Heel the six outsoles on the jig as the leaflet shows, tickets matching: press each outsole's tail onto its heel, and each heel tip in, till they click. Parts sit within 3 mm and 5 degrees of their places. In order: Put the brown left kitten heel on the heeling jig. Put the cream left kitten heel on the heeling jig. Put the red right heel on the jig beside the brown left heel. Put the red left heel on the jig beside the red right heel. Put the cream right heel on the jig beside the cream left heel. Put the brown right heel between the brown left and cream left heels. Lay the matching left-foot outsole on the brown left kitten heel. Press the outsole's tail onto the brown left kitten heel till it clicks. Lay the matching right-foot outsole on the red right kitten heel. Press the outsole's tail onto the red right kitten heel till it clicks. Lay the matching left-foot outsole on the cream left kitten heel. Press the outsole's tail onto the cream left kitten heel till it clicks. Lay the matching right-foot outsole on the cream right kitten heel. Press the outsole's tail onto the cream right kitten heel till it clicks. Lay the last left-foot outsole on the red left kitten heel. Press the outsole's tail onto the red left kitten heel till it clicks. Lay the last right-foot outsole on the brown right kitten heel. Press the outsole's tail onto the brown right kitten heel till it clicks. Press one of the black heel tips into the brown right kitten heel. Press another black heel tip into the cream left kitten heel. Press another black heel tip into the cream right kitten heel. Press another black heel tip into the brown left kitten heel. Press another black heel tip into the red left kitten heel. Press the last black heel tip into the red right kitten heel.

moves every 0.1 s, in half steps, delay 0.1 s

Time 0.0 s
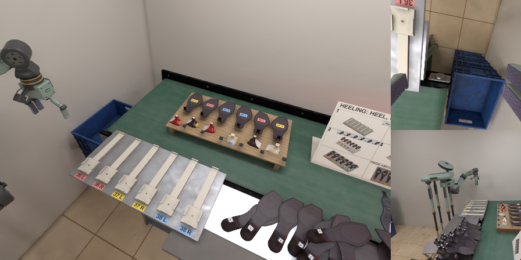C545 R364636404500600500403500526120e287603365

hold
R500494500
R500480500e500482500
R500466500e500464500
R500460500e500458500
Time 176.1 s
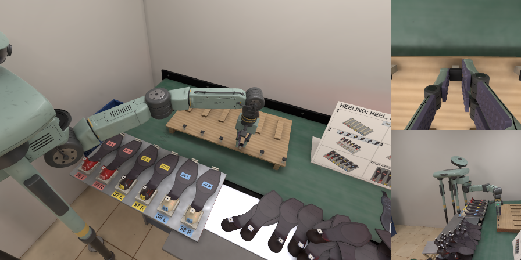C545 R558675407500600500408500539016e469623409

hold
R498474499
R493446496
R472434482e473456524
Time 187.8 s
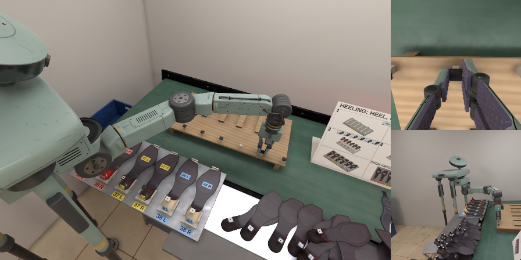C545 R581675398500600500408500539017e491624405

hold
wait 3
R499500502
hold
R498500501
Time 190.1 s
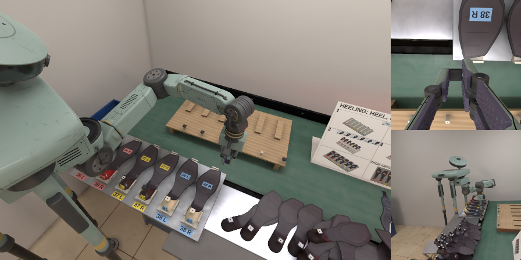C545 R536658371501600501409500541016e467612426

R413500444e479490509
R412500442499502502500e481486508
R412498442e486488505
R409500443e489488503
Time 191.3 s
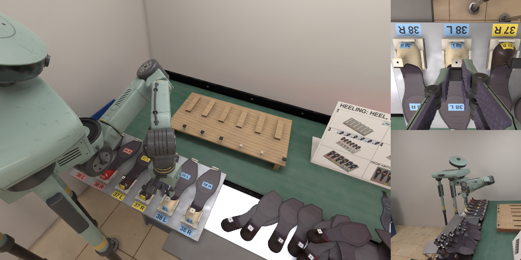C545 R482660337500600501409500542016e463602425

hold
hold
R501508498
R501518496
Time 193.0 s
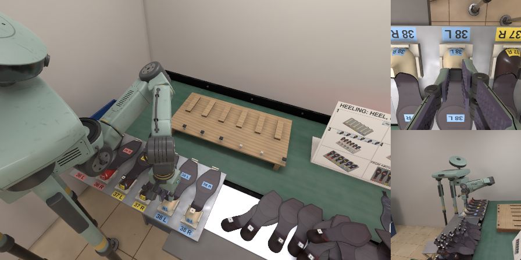C545 R481666336500600500409500542016e464605425

hold
hold
R500506500
R500500500499500502513
hold
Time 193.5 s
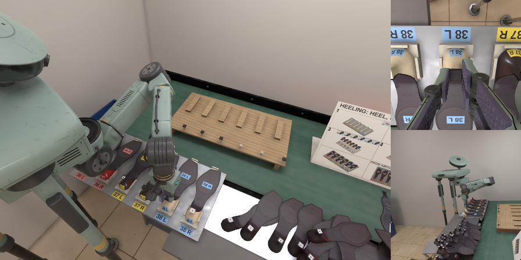C545 R481667336500600500409500542016e465605425

hold
hold
hold
hold
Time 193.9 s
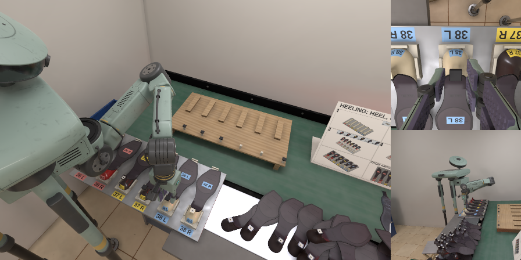C545 R481667336499600500409499542029e465605425

R502496501501500498503
R511478505500496500500
R526462511499490502500
R554468524498480501500
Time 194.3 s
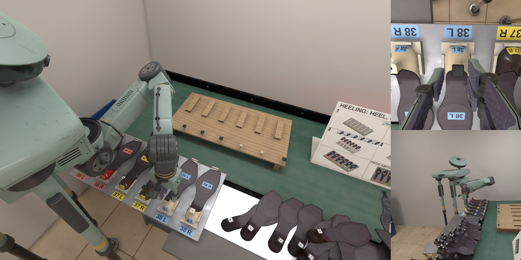C545 R482665336500600500409500541032e464604425

R580480535496470501500
R588490542496466501500
R592496543496464501500
R592498543494462498500e495502503
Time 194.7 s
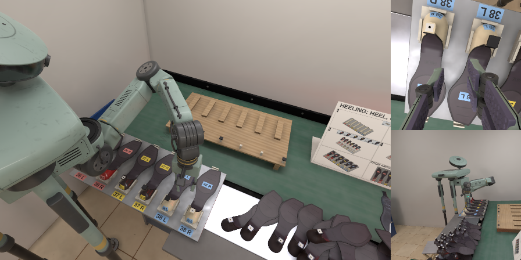C545 R500660344498600496402499519032e461605427

R593500541494464498500
R593500541496464499500
R594500543497464497500
R590500542497464497500e515500491
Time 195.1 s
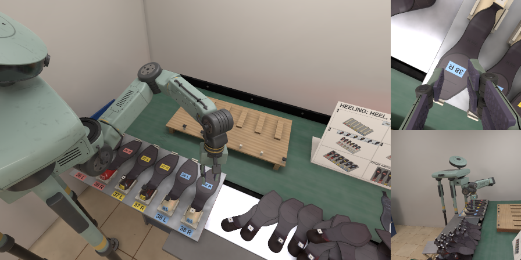C545 R521660353499600492400499491032e462606427

R593500541495464497500e520502489
R591500538495464497500e522504487
R593500541497464497500e527504482
R593500541497464495500e530504481
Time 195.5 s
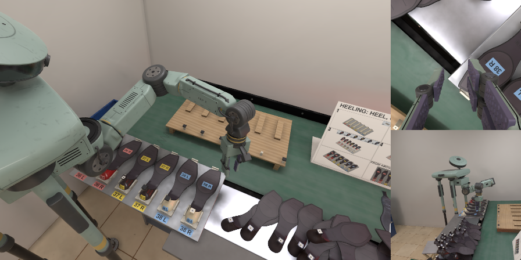C545 R541660363503599488407498464032e466608425

R591500540497466495500e530506479
R591500540497466495500e533508476
R593500541495464495500e536508472
R595500541496462493500
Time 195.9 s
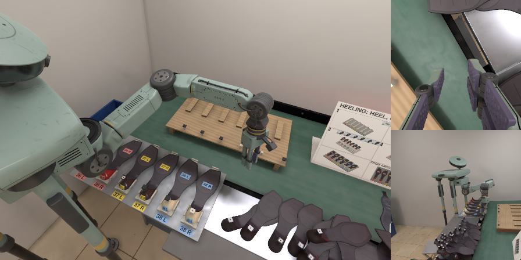C545 R561659372508599487420499440032e474609419

R593502539498464493500
R595504541498464493500
R595506541498464493500
R593510539500464494500e553512437
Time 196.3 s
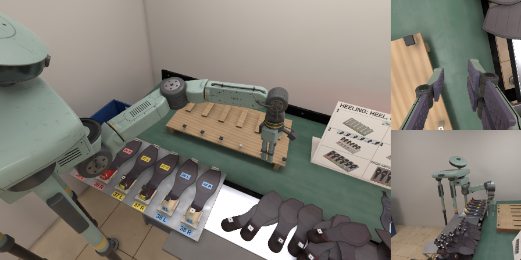C545 R582660381515598487439499421032e484612411

R591516538500464494500e558516426
R571526529500472494500e545522439
R547532518502482494500
R525520508501492496500
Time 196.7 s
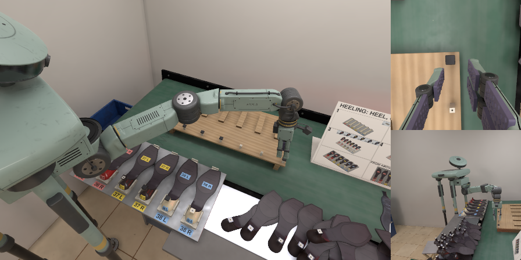C545 R598665389520597489458499409032e496617396

hold
hold
hold
R503516495502500499500
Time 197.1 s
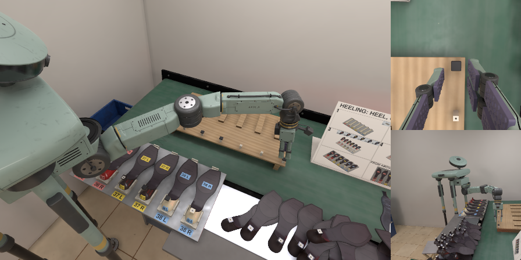C545 R600666389522597490460499408032e497618393

R506532493
R508534494
R507526496
R505518497
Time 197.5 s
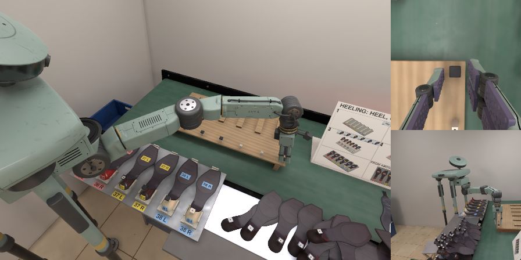C545 R602672388522597491460500408032e498621394

R502512499500500500476
R502506501
hold
R500502500
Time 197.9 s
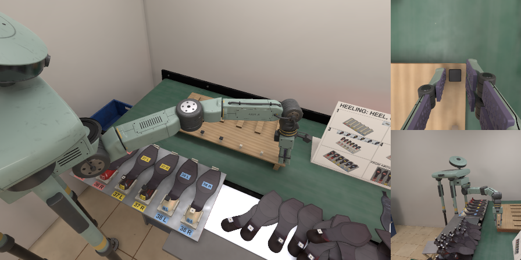C545 R602675388522597491460500408024e499623393

hold
hold
hold
hold
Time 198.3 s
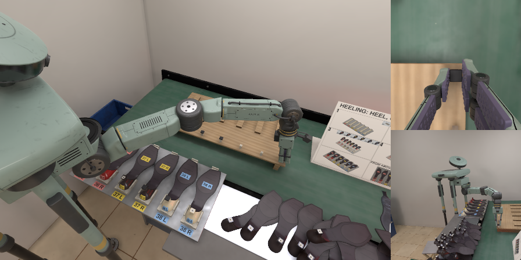C545 R602675388522597491460500408016e498623393

R499472498
R491442494500504500500
R468426479500516500500e478458527
R445432467499526502500e457454553
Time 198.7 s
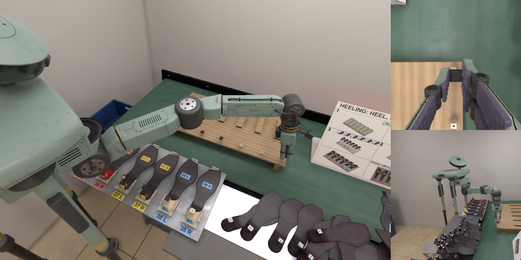C545 R601669387522597491459500409016e498620393

R422450457498536501500e446462571
R410470448498542501500e445476570
R405484444499546502500e447486561
R405492442499546504500e454492548
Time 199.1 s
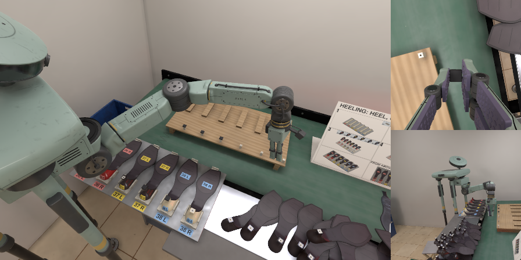C545 R583657377519597485434501425016e487612407

R405496442497546503500e458496543
R405500442498546501500e463502538
R404502442499548502500e467506533
R405500444499546502500e473506526
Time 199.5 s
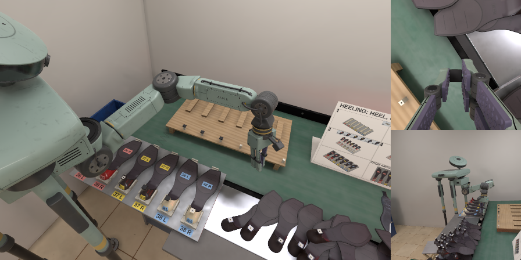C545 R562656364513597480413501451016e477610418

R404500442499546502500e474502522
R404500442499548504500e481504516
R405500442499548504500e486508513
R405502444499546502500e489510512
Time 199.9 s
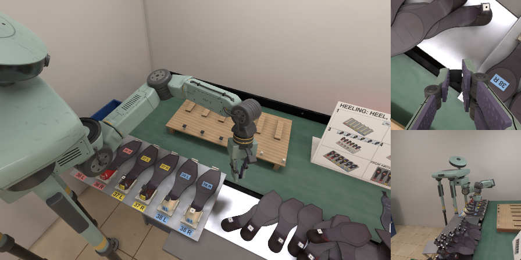C545 R541656351504597477401501485016e471611423

R404502442498546501500e494510507
R405502442498546501500e501512502
R407504443499546502500e506510500
R409508445499544502500e512510495
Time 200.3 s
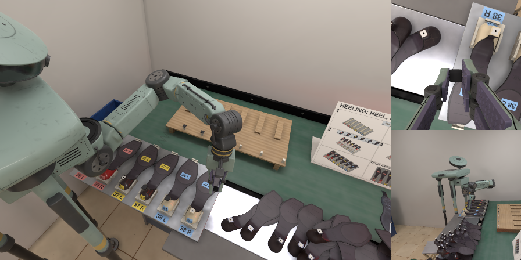C545 R520656339496597477402501519016e469612425

R425514456499536502500e514512493
R450516469499526502500e514512493
R472512482e507508498
R491506496499504502500
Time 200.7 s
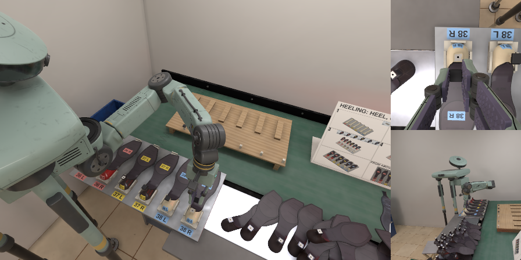C545 R506659331490597479409500542016e471614423

R500500500
hold
hold
hold
R499504496
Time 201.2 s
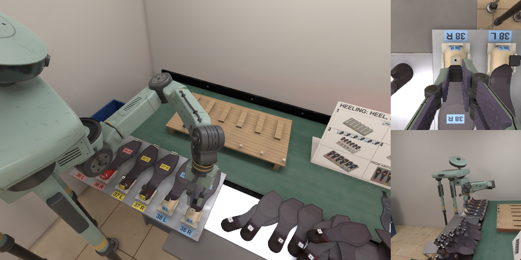C545 R505660330490597479409500542016e472615423

R497506489
R493508486
R493508488
R495506488
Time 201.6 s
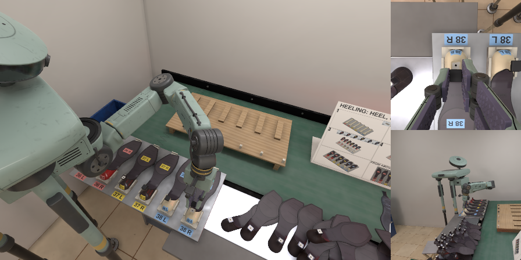C545 R505661328490597479409500542016e473615422

R495508488498500499500
R496512491
R499514498
R500514500
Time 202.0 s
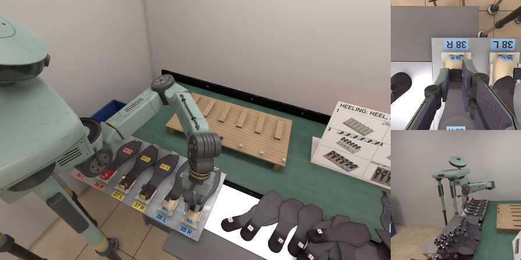C545 R504663326490597478409500542016e474616422

R500512500
R500510500
R500508500
hold
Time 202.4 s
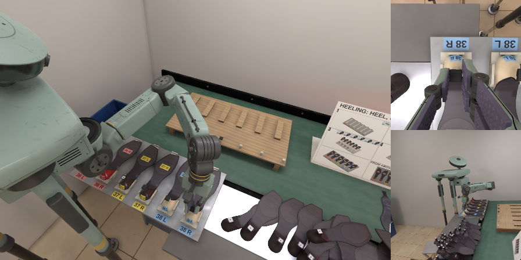C545 R504665326490597478409500542016e474617422

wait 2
R500502500
R500500500500500500510
R500500500500500500509
hold
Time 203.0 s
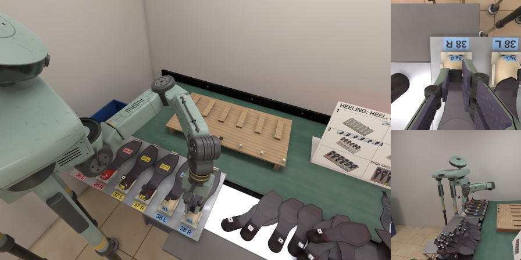C545 R504666326490597478409500542016e474617422

hold
R500498500502500499500
R500490500507500498500
R499482498512500495475
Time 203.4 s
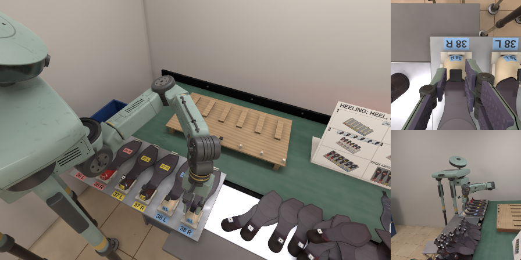C545 R504666326490597478409500542025e474617422

R499488498517500492500
R501498498519500490500
R501504498521500491500
R499504498521500491500
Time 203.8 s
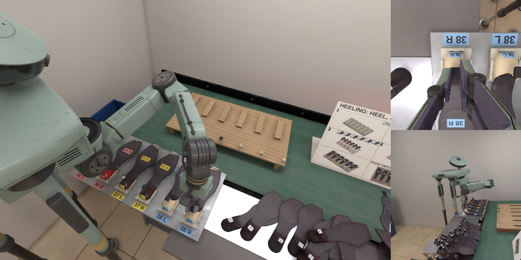C545 R504663326496599490409500542007e477609417

R498502499512500493500
hold
hold
hold
